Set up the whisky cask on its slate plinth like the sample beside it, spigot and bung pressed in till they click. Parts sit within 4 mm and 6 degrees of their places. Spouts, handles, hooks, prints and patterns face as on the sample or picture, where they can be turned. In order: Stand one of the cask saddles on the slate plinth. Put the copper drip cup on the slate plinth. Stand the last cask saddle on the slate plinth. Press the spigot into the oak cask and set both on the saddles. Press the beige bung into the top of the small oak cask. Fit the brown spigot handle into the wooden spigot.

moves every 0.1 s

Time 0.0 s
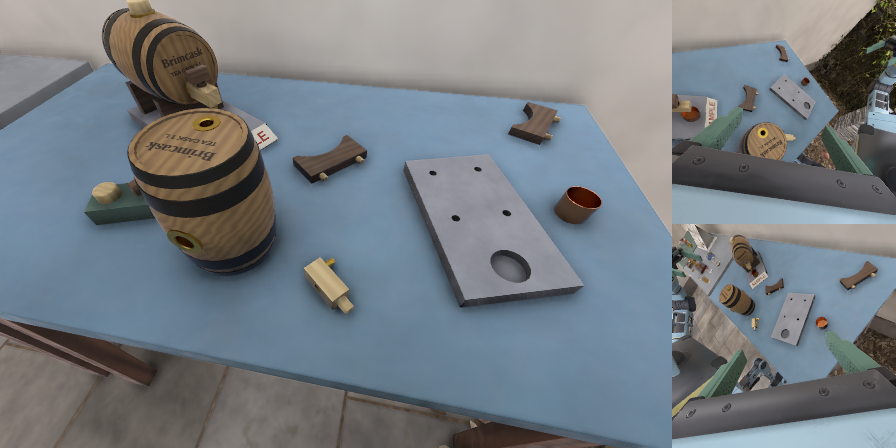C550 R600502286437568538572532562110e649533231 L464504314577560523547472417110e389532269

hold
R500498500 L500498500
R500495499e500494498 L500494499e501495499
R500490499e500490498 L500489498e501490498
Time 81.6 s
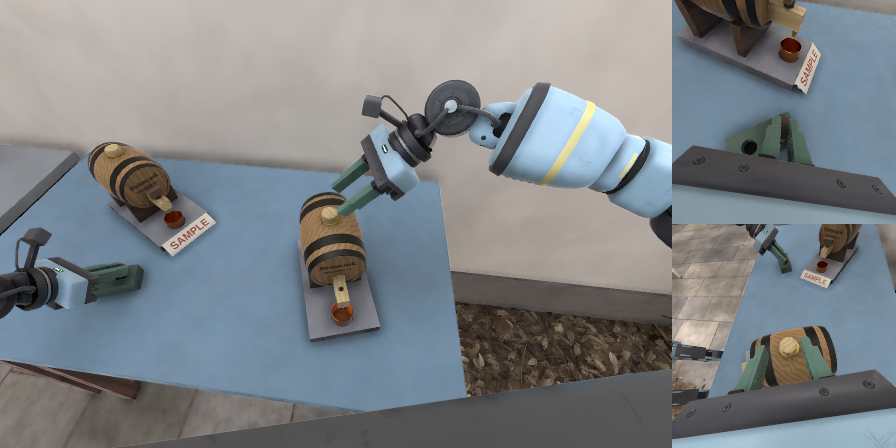C550 R503593338428568488483500599046e605558299 L388637333529570566592500460010e361559232

R495510500 L500492500
R489519500500500499500 L500484500
R487521500 L500481500
R489518500500500499460 L500481500
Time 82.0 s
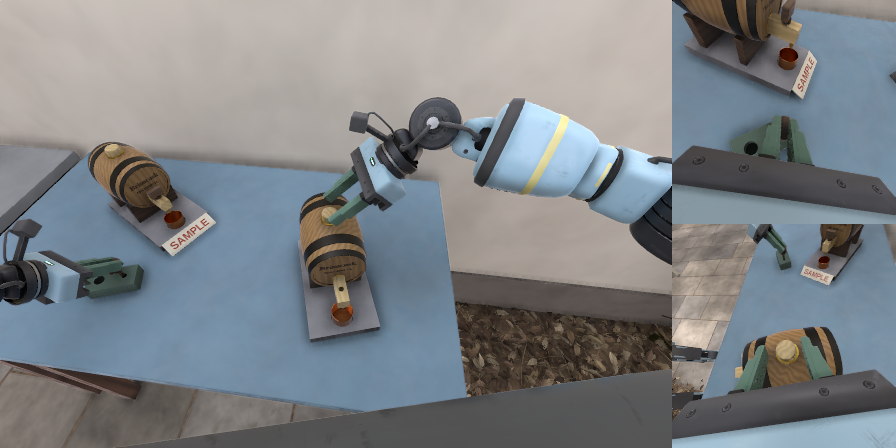C550 R499601338429569487483500599046e602560300 L388631333528570566592500460010e360557231

R494511500500500499460 L500482500
R498503500500500500461 L500484500
L500490500
hold
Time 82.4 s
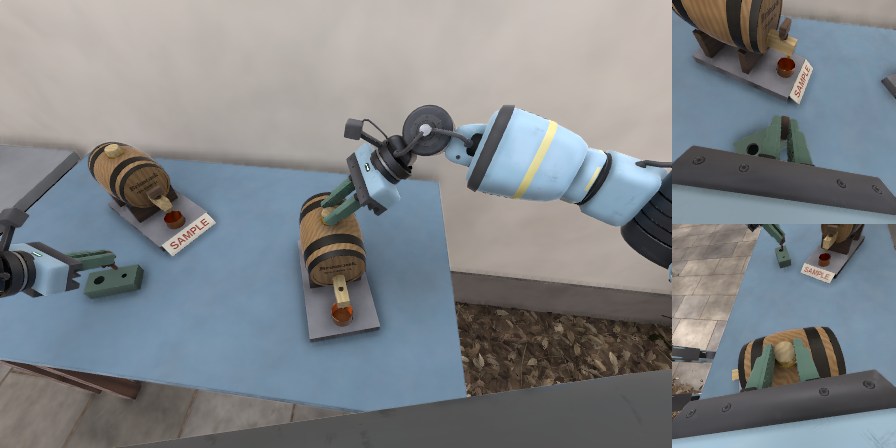C550 R498602338429569488483500599027e600562301 L388625333529570566592500460010e359554229

hold
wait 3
R501505500500499499500
R501510500499499498500
R502515500499500497500
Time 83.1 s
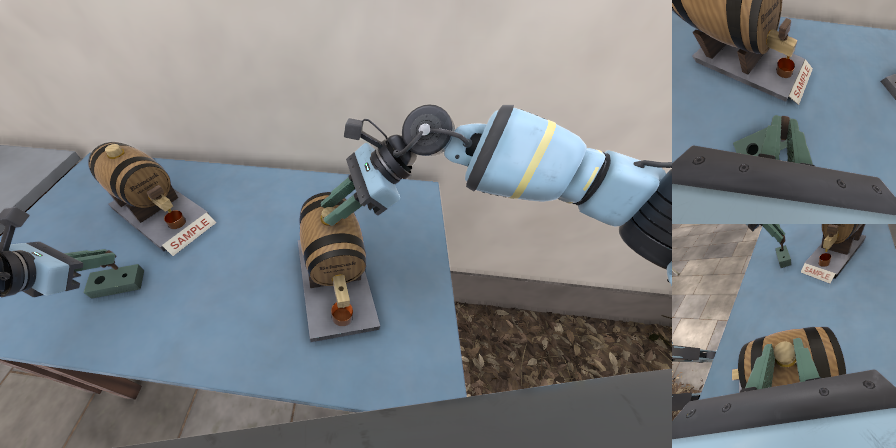C550 R498602339429569487483500598027e600562301 L388625333529570566592500460010e359555229

R503519500 L502501500
R503520500499500496500 L515499499500504500500
L530496496500508500500
L542494494500511500500
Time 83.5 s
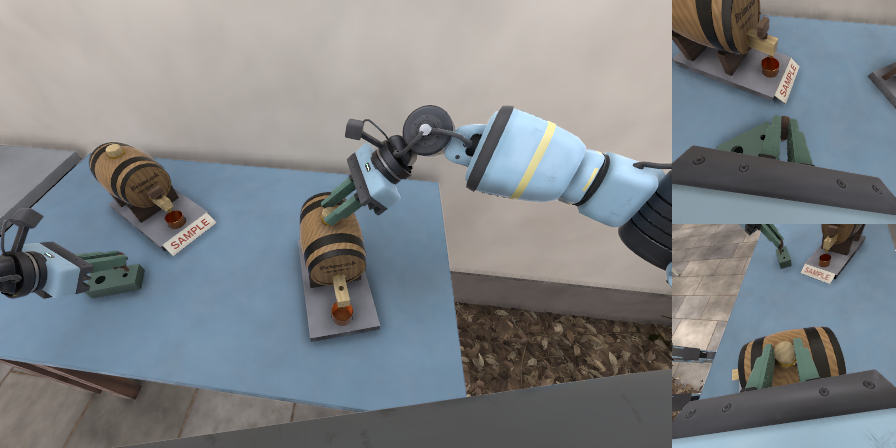C550 R498603339429569487483500598027e600562301 L397624331534570563588500453010e359555230

L550493493500513500500
L554493492500514500500e503500512
L554492492500515500500
L554493492500515500500
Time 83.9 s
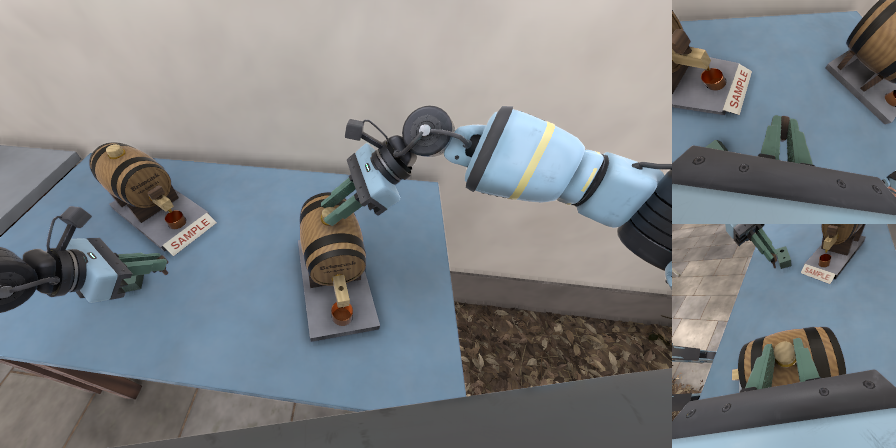C550 R498603339429569487483500598027e600563301 L420622327546570555576501435010e360555235

L553494491499514500500
L554493491499514500500
L553493492500515499500e509504524
L554493491500515499500e510503526
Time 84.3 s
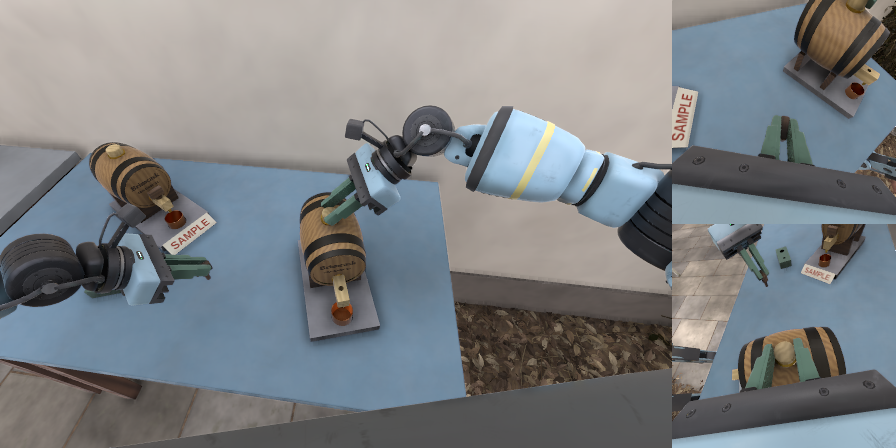C550 R498603339429569487483500598027e600562301 L444619323558570543559500420010e364558243

L553493491500514500500e513505528
L552493491500514500500e515506529
L553493491500514500500e518505531
L552493491500514500500e521505532
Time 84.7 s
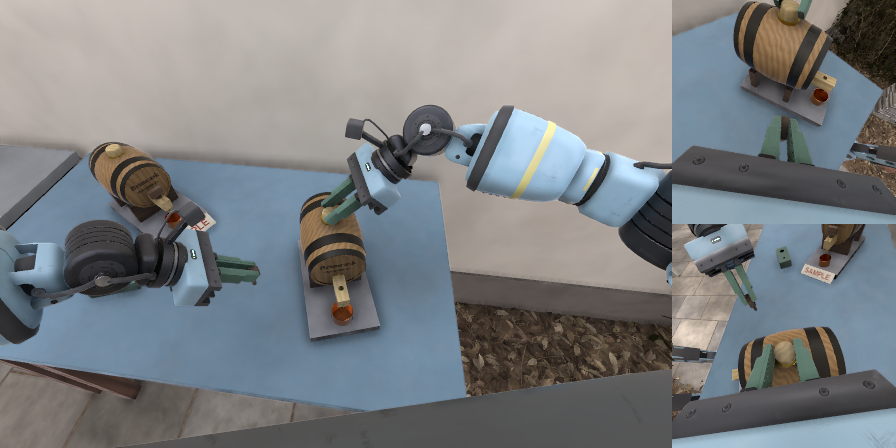C550 R498603339429569487483500598027e600562301 L468615318565570529541500409010e370560256

L551493491500514499500e523504532
L548494491499514499500
L544495492499512500500
L535495495500509500500
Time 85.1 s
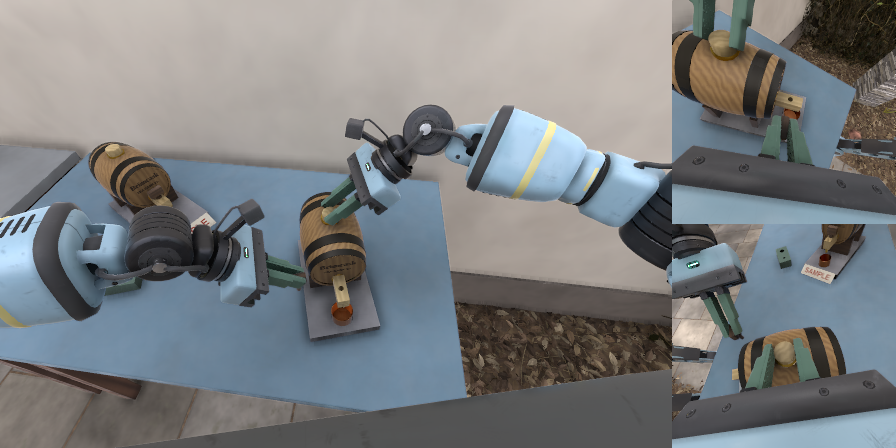C550 R498602339429569487483500598027e600562301 L488612313570570516522500403010e381562270

L525497497500507500500
L513499499
hold
hold
hold
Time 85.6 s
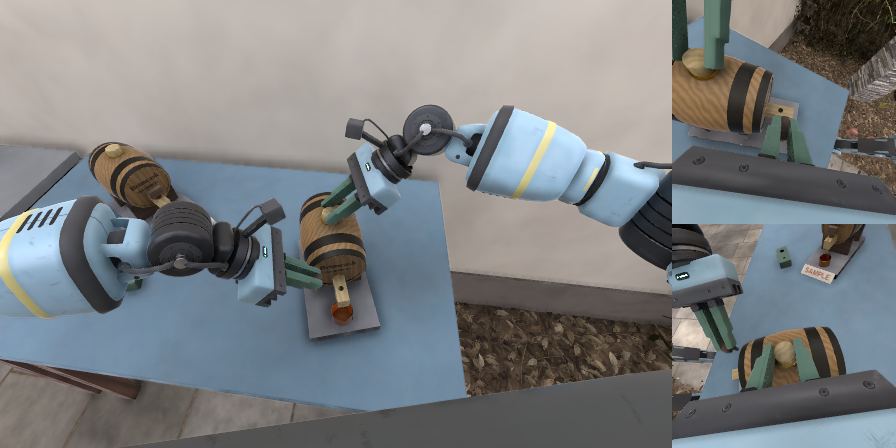C550 R498602339429569487482500598027e600562301 L493612312570570513518500402010e386562274

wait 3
L500501503
hold
L500501503
hold
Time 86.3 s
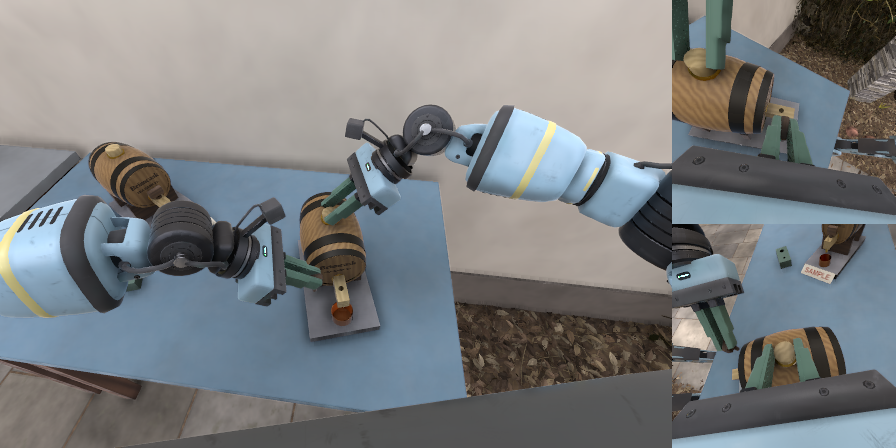C550 R498602339429569487482500598027e600562301 L493612313570570513518500402010e386562274

hold
L512502505
L524504507501501499500
L526504508
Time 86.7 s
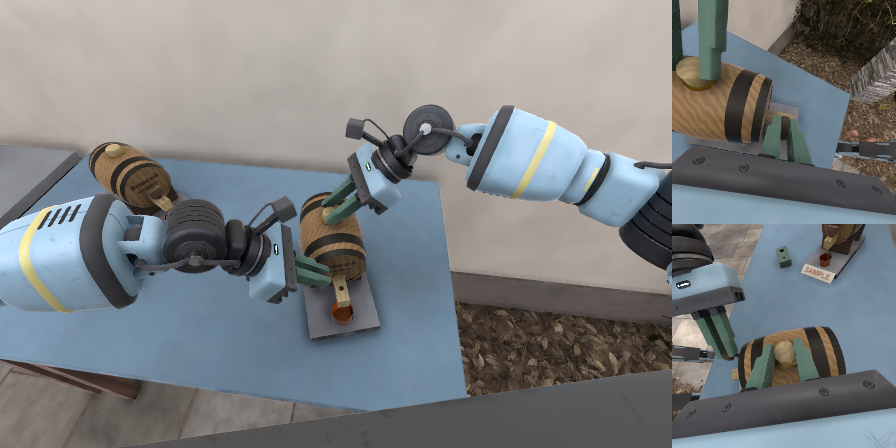C550 R498602339429569487482500598027e600562301 L498613314571569513517500401010e390564277

L521504507
L513505505e512500508
L506506503
L502506503
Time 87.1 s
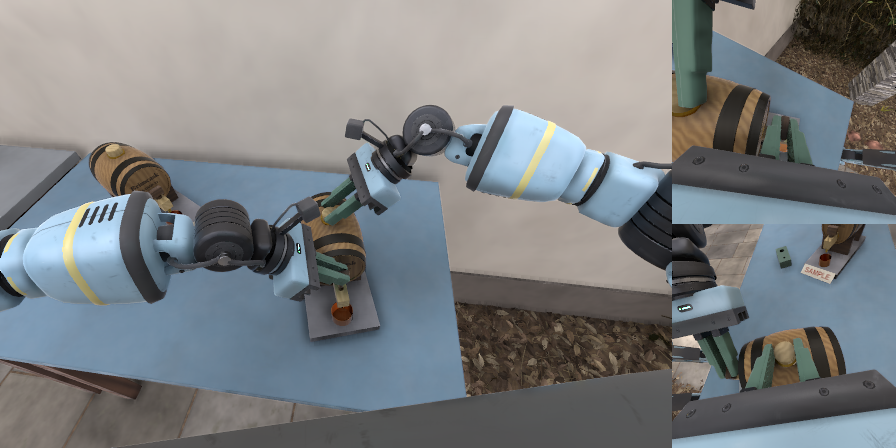C550 R498603339429569487482500598027e600562301 L505614316571569513517501401010e396565281

L500508502
L500507502
L500506502
hold
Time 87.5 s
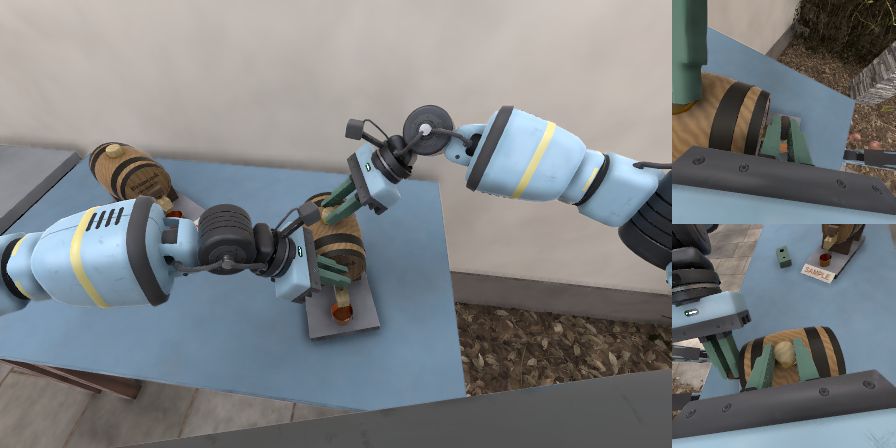C550 R498603339429569487482500598027e600562301 L505616316571569513517501401010e396566281

L500505502
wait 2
L499509502
L499513502499500501500
L499516502499500502500
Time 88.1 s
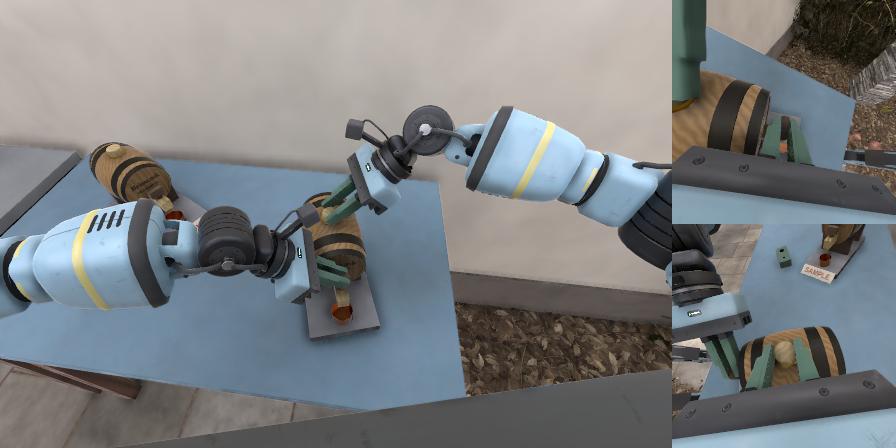C550 R498603339429569487482500598027e600562301 L505618316572569513517501401010e396567281

L499517502499500503500
L498519502
L498522501498499503500
L498524501498499504500
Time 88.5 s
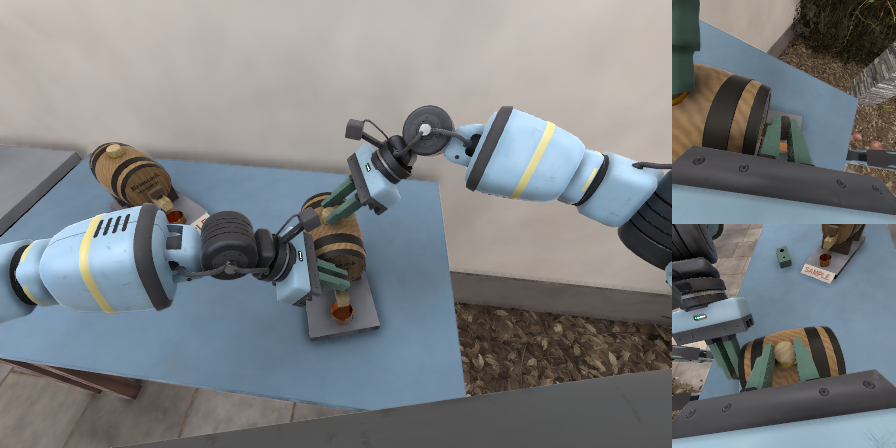C550 R498603340429569487482500598027e600562302 L505620316571569513517501402010e396568280

L497523501498500504500
L497519501
hold
hold
L497519501497500504500
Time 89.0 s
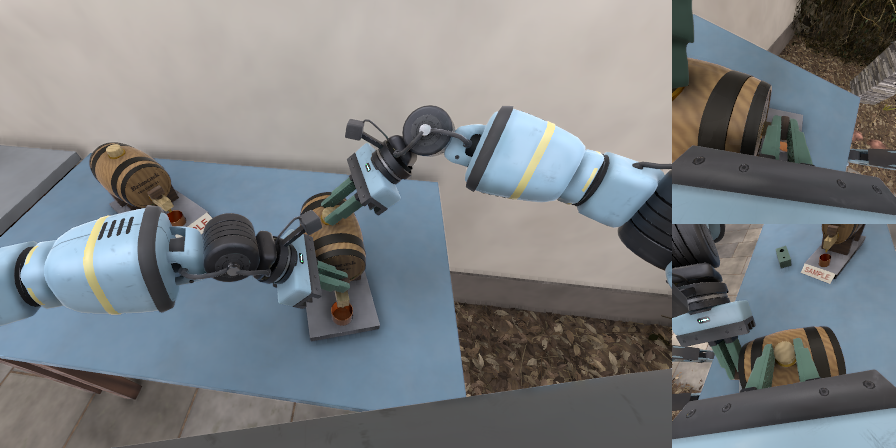C550 R498603340429569487482500598027e600562302 L505621316571569513517501401010e397569281

L496522501
hold
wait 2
L497517501
L498511501498499502500
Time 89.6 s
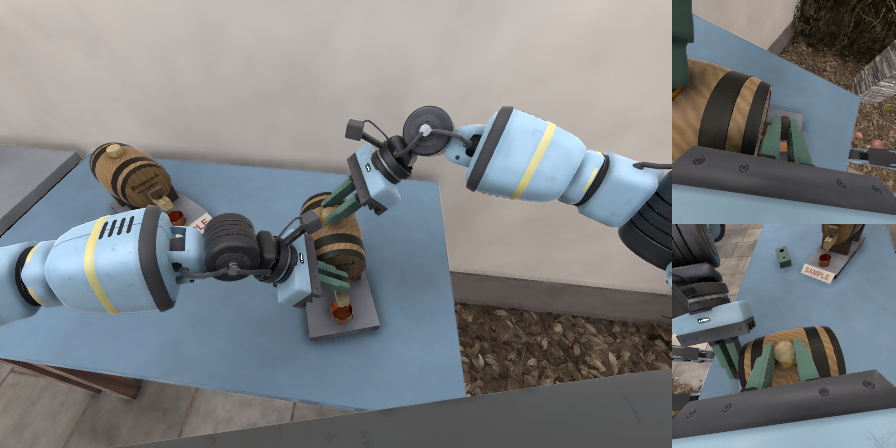C550 R498603340429569488483500598027e600562302 L505621316571570513517501401010e397569281

L499506501499500501500
L499502501500500500510
L500502501500500500508
hold
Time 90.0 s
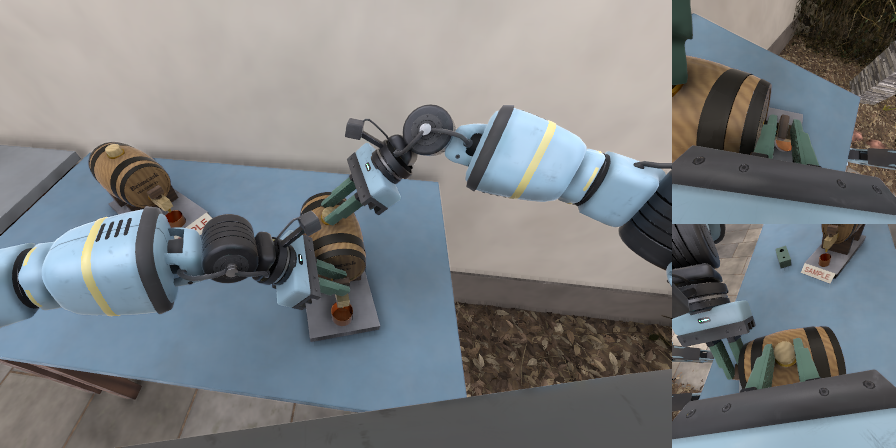C550 R498602339429569487483501598027e600562301 L505621315571569513517501401018e396569280

L500500502
R502519500
R501515500500500497500
R501510500500500498500
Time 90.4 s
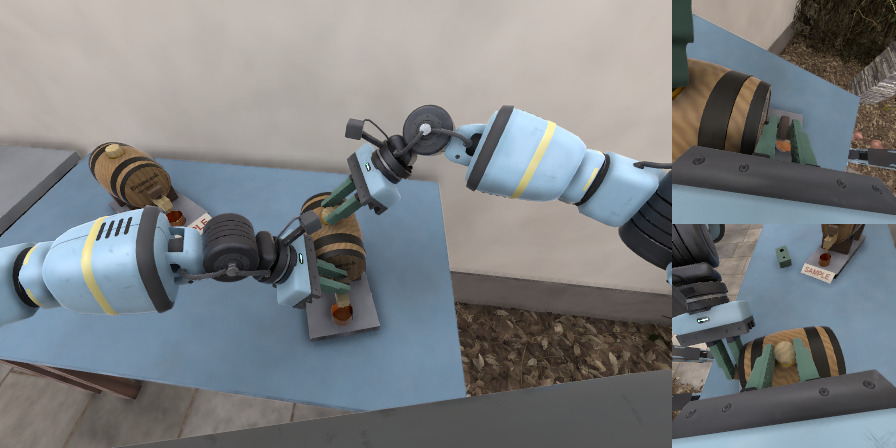C550 R498603339429569487483501598027e600562301 L505621316571569513517501401018e397569280

R500506500500500499500
R499502500 L499499500
R499501500 L493491499
L486482497
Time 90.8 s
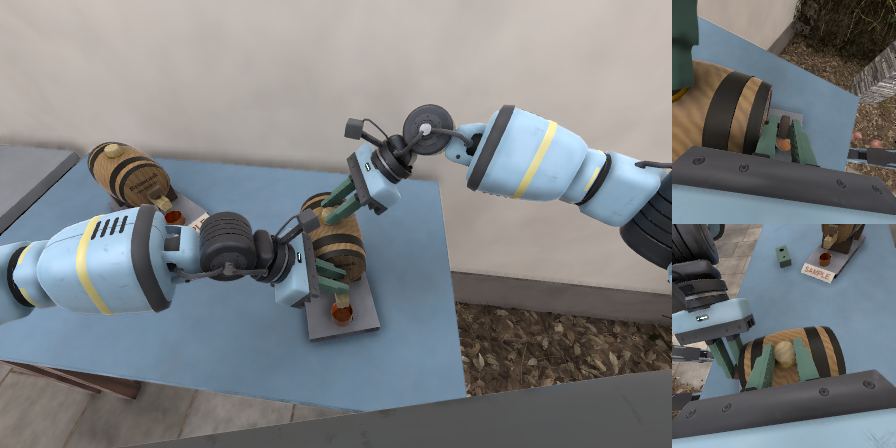C550 R498602338429569487482501598027e600562300 L503619315571569513517501401018e395568279

L480477496e481483492
Re501497500 L477477495e479482489
L473477495e477484485
L471476495e476485482
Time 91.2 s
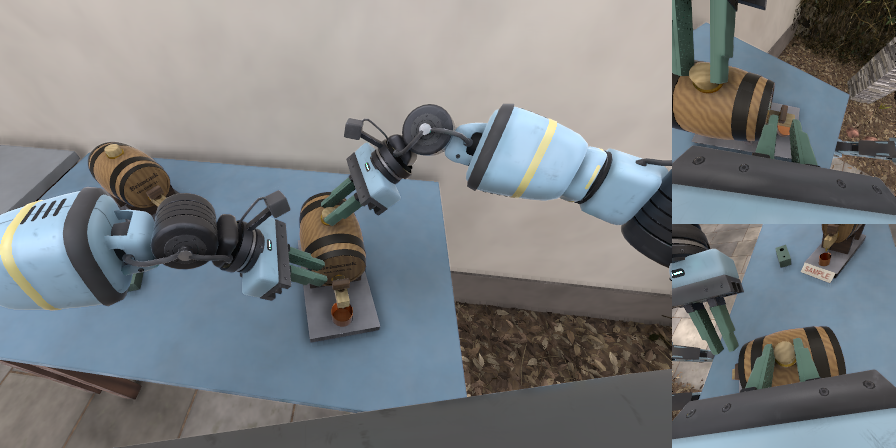C550 R498602338429570487483501598027e600561301 L493608313571569513517501402018e386560274

L474480495e480488483
L481486496
R500501500500500501500 L490493498
hold
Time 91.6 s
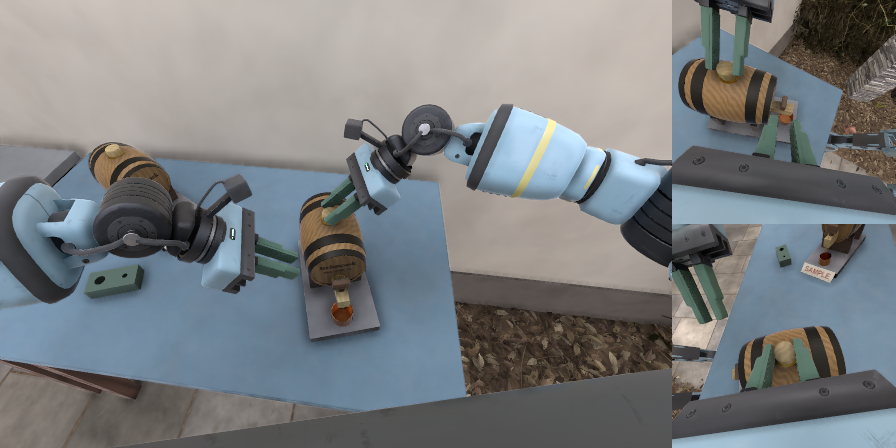C550 R498603339429570487482500598027e600561301 L485601312571569513517500401018e379556268

hold
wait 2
L500502499
R499502500 L500502498
hold
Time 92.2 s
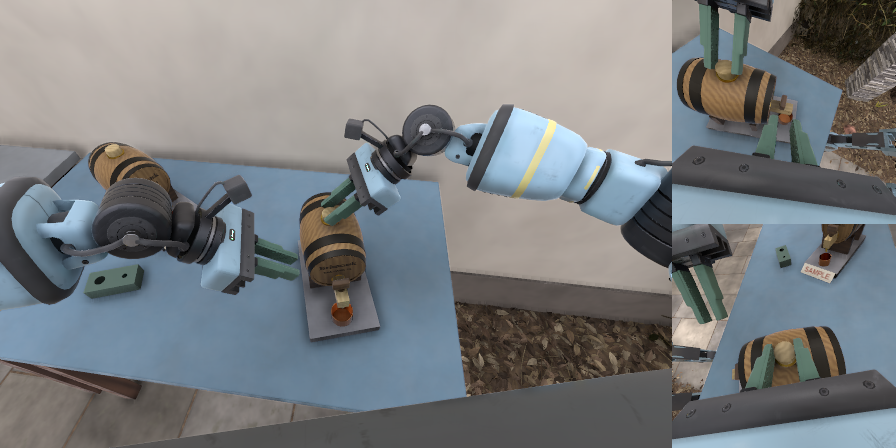C550 R498603339429569487483501598027e600561301 L485601312571569513517500401018e379557268

hold
hold
R499502500500500500516
hold
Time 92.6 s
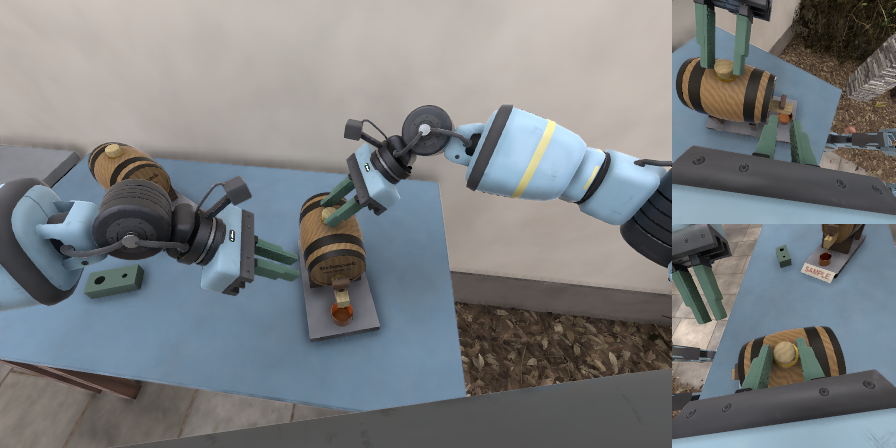C550 R498603339429569487482501598042e600561301 L485601311571569513517500401018e379557268

hold
hold
R503495500
R508484501
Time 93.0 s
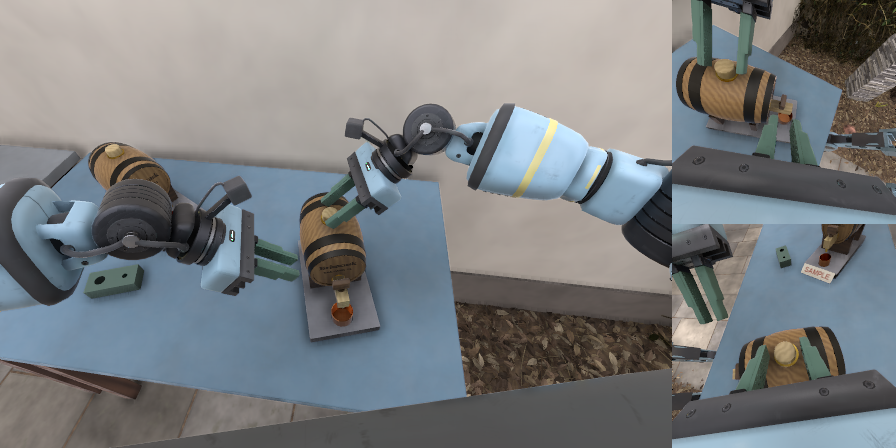C550 R499601339429569487483500598043e600561301 L485601311571569513517500401018e379557268

R513476502
R518474503
R522475504
R526476505500500500500
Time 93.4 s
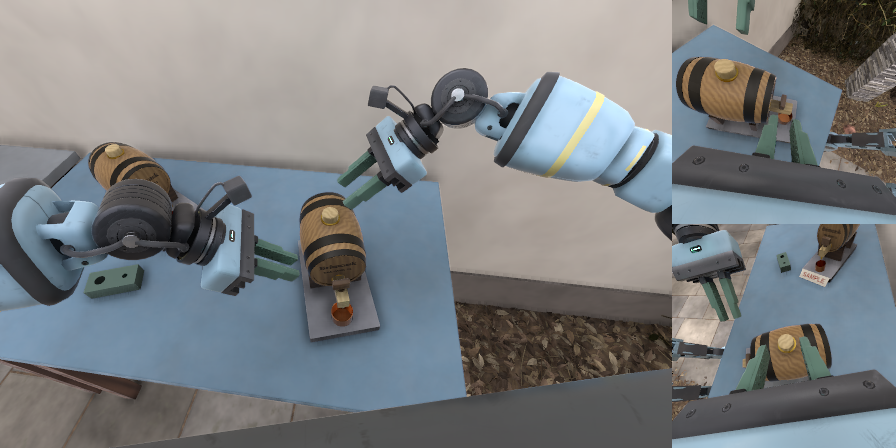C550 R507590340429569487483500598043e605556299 L485601311571569513517500401018e379557268

R526479504
R521483503
R513489502
R505496501
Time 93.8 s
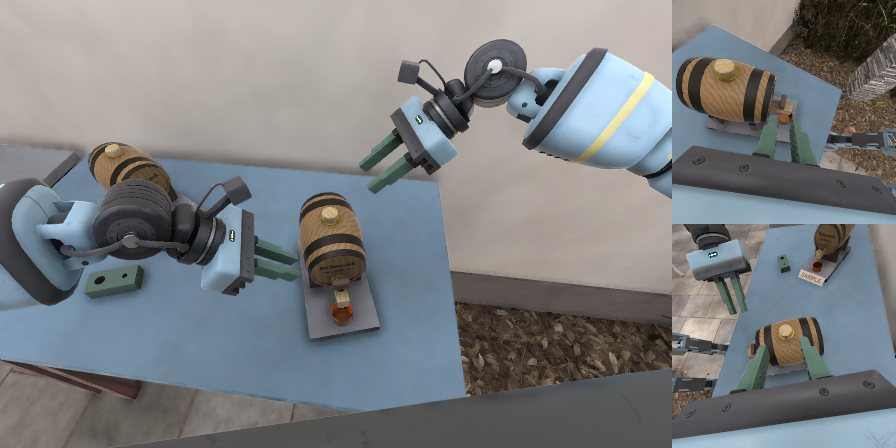C550 R515583341429569487483500598043e611553296 L485602311571569513517500401018e379557268

R501500501
hold
hold
hold
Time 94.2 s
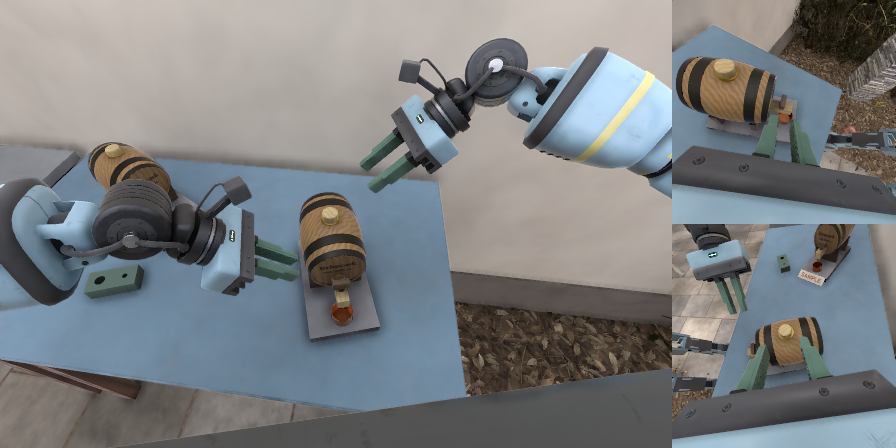C550 R515583342429569487483500598043e611553296 L485602311571569513517500401018e379557268

hold
hold
hold
hold
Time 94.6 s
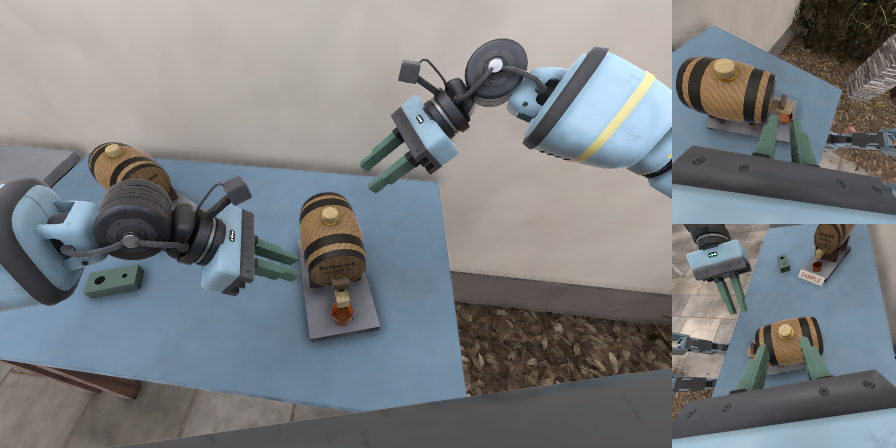C550 R515583342429569487483500598043e611553296 L485602311571569512517500401018e379557268

done
